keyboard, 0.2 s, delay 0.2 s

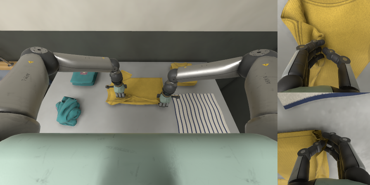R 182 722 317, 0 100 0, -3 0 -100, 0, tips 0 -4 142, 23 4 145, 0 13 148, -23 4 145. L -139 715 391, 0 100 0, 2 0 100, 0, tips 0 5 142, 23 -6 145, 0 -13 148, -23 -6 145. Base. Head 0 60. Camera 1549, 0 87 49, 100 0 0

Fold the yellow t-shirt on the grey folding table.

R> w5 z11 thumb 0 -1 -1 index 0 2 -1 middle 0 4 0 ring 0 2 -1 L> w5 z9 thumb 0 -3 -1 index 0 -1 0 middle 0 -2 1 ring 0 -2 0
